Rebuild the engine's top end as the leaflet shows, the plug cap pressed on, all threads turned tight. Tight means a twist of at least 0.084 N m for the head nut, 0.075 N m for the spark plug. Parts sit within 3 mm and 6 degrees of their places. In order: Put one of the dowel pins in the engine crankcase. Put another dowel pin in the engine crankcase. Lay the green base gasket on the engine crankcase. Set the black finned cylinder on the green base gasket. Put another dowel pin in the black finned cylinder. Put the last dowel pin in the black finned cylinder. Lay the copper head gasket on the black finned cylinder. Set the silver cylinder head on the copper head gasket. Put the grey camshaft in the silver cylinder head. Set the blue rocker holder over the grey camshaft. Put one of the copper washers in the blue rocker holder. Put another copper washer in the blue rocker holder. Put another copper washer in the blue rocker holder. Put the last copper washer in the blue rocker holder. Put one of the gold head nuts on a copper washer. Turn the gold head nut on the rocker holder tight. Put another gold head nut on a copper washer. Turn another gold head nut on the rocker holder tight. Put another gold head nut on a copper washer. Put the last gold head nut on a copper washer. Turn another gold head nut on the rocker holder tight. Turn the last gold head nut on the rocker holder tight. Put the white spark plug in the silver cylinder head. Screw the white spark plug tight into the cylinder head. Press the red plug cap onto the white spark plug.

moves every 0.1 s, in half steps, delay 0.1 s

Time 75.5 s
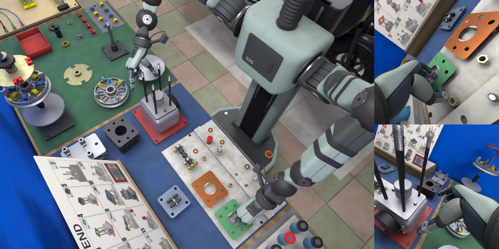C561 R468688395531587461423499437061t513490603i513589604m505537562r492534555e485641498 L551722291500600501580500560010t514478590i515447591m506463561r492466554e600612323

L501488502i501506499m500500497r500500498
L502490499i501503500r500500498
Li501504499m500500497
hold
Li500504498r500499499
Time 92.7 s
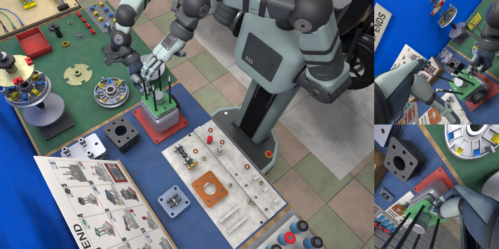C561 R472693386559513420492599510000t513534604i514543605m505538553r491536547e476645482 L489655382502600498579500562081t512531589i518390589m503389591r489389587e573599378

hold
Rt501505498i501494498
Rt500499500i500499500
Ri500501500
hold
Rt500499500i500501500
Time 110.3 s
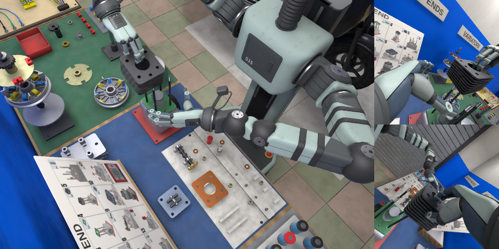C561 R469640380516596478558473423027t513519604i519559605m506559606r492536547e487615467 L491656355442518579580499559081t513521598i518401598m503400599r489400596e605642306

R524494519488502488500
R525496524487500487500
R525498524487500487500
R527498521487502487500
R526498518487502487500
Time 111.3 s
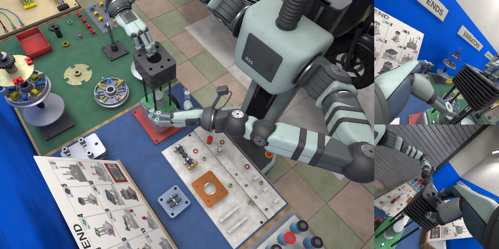C561 R477642386528590466551456426027t513519604i519559605m505559606r492536547e484626481 L492656355442518579580499559081t513521598i518401598m503400599r489400596e605642306

hold
R502498504498498499500
R501506503
R502510501497498498500
R503506502
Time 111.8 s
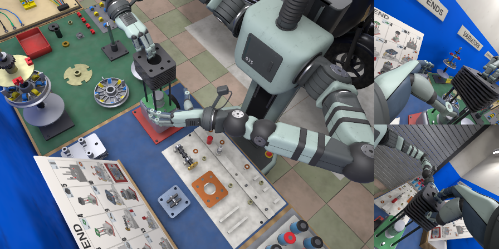C561 R476644386529590466552456427027t513519604i519559605m505559606r492536547e483626481 L492656355442518579580499559081t513521598i518401598m503400599r489400596e605642306

R503500502
hold
hold
hold
hold
R503500502 L509494524501500503500
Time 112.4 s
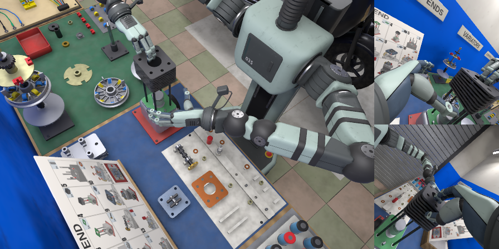C561 R476645386529589466552455427027t513519604i519559605m505559606r492536547e483627481 L492656355442518579580499559081t513521598i518401598m503400599r489400596e605642306

R503510502 L511492547
R504516505 L504492556
R502512504 L493494554500502500500
R502504504 L484494546
L483496536
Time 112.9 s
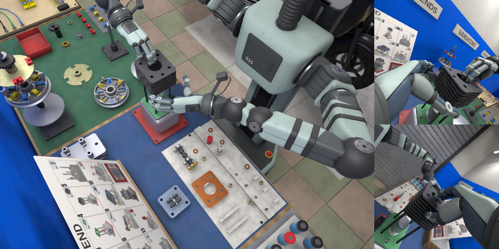C561 R476650386529589466552455427027t513519604i519559605m505559606r492536547e482628482 L491655367442518580581500559081t513521598i518401598m503400599r489400596e600639307

L490498520
hold
L504498500
hold
hold
hold
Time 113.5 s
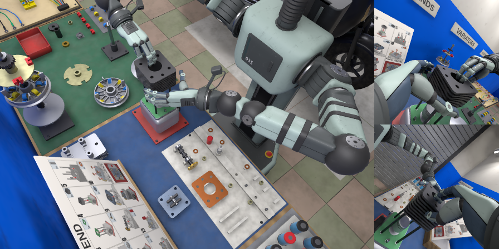C561 R476650386529589466552455427027t513519604i519559605m505559606r492536547e482629482 L488655370442518580581500559081t513521598i518401598m503400599r489400596e595638309

R503490499 L506498501
L506496501
hold
R503492502
Ri500487496m499483491
hold
Lt500496502i500504502m500503502r500504503
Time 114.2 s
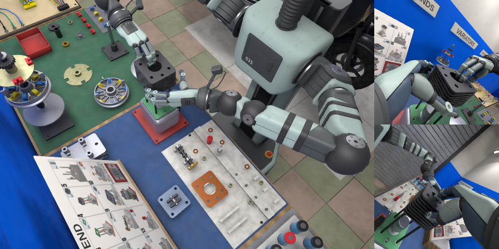C561 R476650386529589466552455427027t513519604i520559605m505559606r492536547e482629482 L489655371442518580581500559081t513521598i518401598m503400599r489400596e595638309

Lt500492504i500507504m500506504r500508505
Lt500489505i500510506m500509506r500511505
Lt500491504i500510505m500511504r500512503
Lt500495502m500511502r500506501
Lt500501500i500501500m500505501r500503500
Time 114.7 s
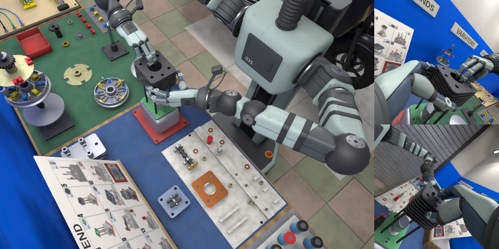C561 R476650386529589466552455427027t513519604i520559605m506558606r492536547e482629482 L489655370442518580581500559081t512512602i518409603m503409605r490411602e595638309

L506498501t501500500m500501500
Lt500494502i500502501r500502501
Lt500489503i500505502m500503500
Lt499487503i500507502m500504500r500503501
L503498502m500504501r500502500
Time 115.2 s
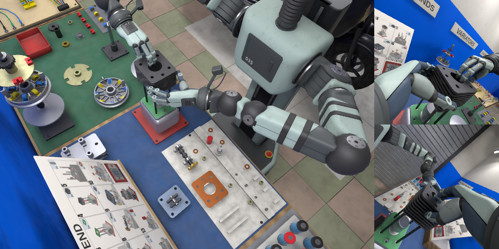C561 R476650386529589466552455427027t513519604i520558605m506558606r492536547e482629482 L489655370442518580581500559081t513511603i518410604m503413605r490413602e596638309

Li500507503m500505501
hold
Lr500503501
hold
R504496500500500500500t501515496i499494498m499491496
Rt499500500i500499500m500499500
Rt500499500i500501500m500501500
hold
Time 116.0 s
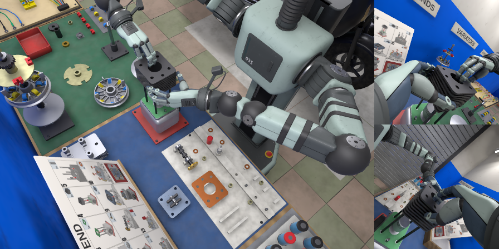C561 R476650385529590466552456427030t513515605i520558605m506558606r492536547e482628481 L489655370442518580581499559081t510510603i517411604m503414605r489414602e595638309

R505502503500500500500t501501500i500503500m500503500 Lt505489503r501502500
R503504502t500499500i500504500m500504500r500499502 Lt503487503i500507502m501509500r501501500
Rt500496500i500507500m500506500r500499504 Lt501503499i500500499m500499499r500501500
Ri500505500r500500505 Li500498499
Rr500499505 Li500496499
